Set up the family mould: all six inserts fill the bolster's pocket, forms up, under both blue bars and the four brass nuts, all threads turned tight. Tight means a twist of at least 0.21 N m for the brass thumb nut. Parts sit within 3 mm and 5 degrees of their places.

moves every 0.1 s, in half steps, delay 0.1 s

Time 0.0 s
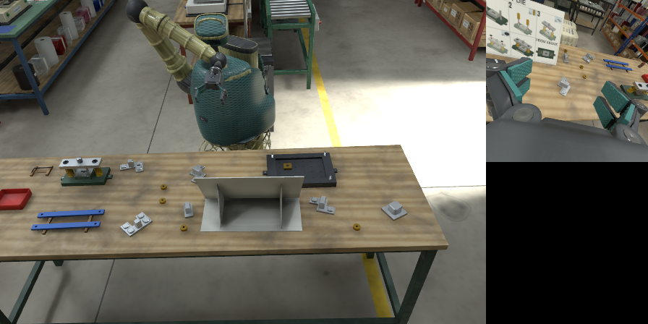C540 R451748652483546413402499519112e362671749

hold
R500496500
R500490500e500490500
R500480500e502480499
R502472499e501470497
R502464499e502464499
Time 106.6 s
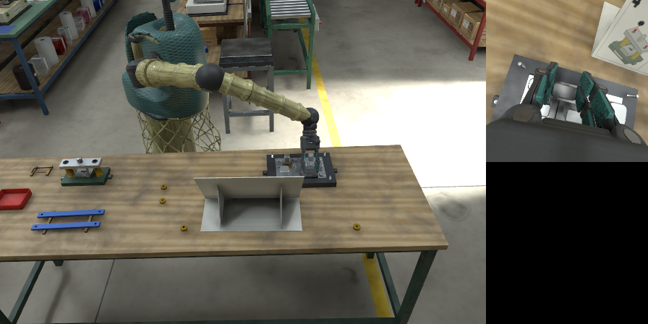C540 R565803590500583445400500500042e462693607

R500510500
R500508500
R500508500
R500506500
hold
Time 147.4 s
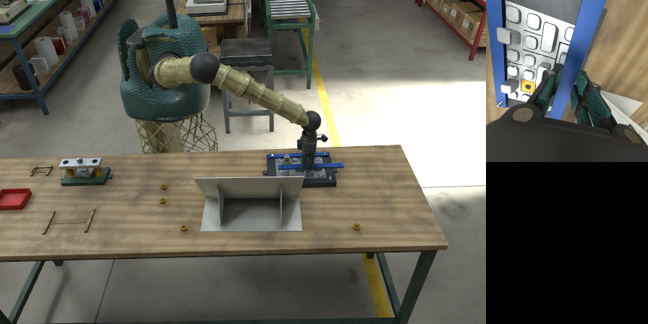C540 R559795588499600500500500400026e460671585

R456522483
R469524489500502500500
R484522494
R494516499
hold
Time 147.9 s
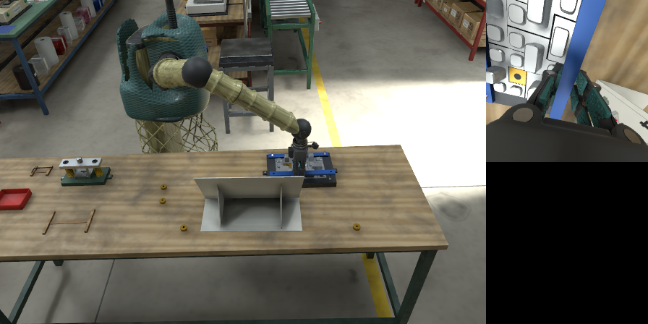C540 R551802584500600500500500400026e454673580

hold
hold
R498498501
R500500500
R500502500
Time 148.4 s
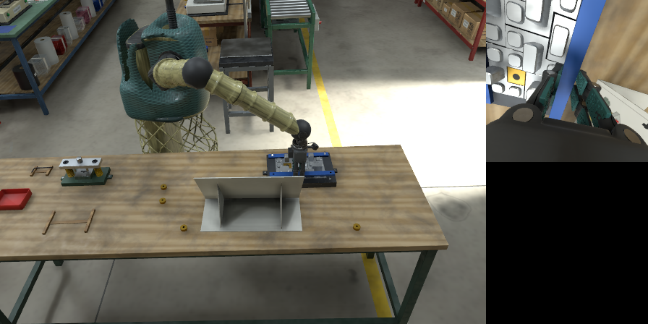C540 R551802584500600500500500400026e454673580

R499506503
R499508503
R499508503
R500508500
R500510500
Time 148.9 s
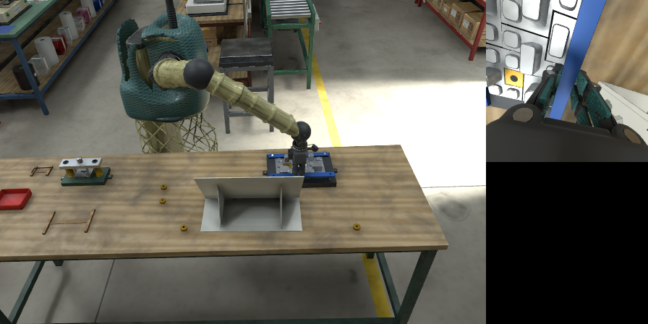C540 R551804584500600500500500400026e455674580

R498510501
R499508503
R499508503
R500508500e509502503
R500508500
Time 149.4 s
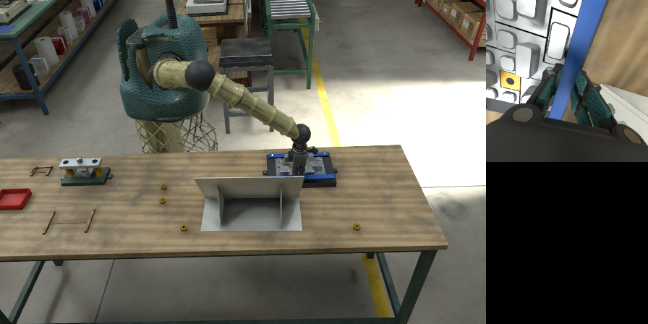C540 R551808584500600500500500400026e456676580

hold
R499500503500500500500
hold
hold
R498500501500500500510
R498500501500500500509
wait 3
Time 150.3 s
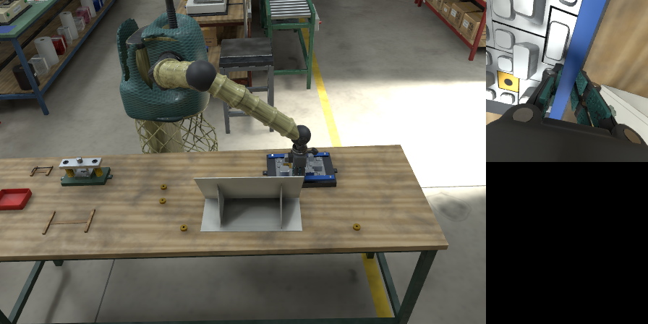C540 R551809584499600500500500400027e457676580

hold
hold
hold
R501474502
R496450505499496498500
R468436516493484493500
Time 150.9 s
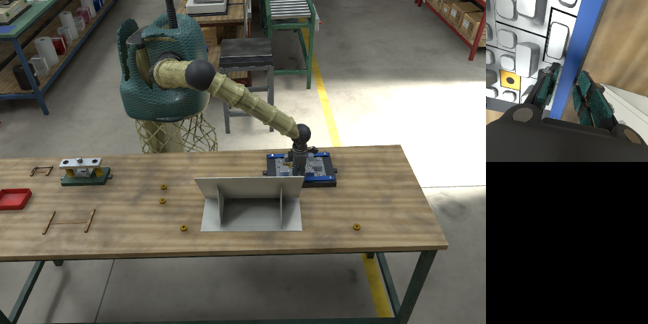C540 R551805584500600500500500400035e456675580

R435440528487468487515
R412452538479454483500e410426501
R402468540474444479500e411422510
R409480540472444482500e427428519
R420484538471450485500e448436526
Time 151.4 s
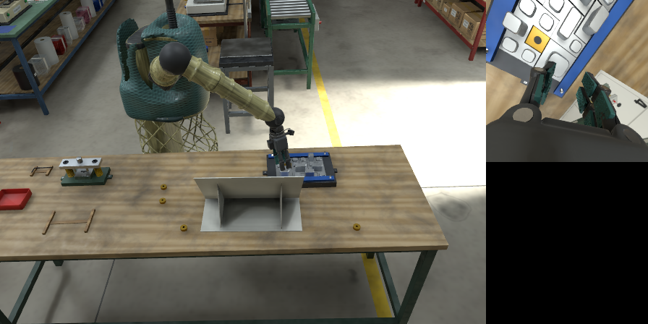C540 R529793593520597485540478411050e432654581

R424488533471454488500e461440532
R419488533470454491500e452458517
R414490537468456492500e434490490
R417490534471462492500e437500484
R432492527477474494500e455494493
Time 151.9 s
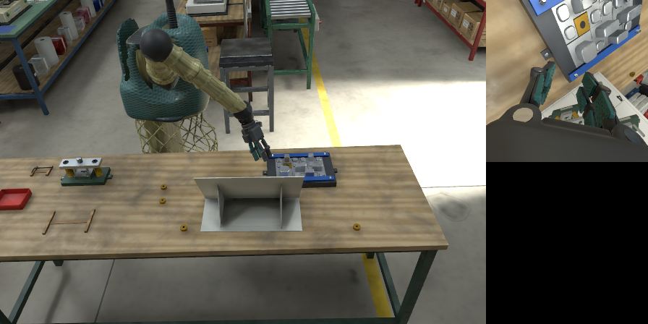C540 R509790602537589472566454440050e420647584

R453494523484484498500
R478498514493492500500
hold
hold
hold
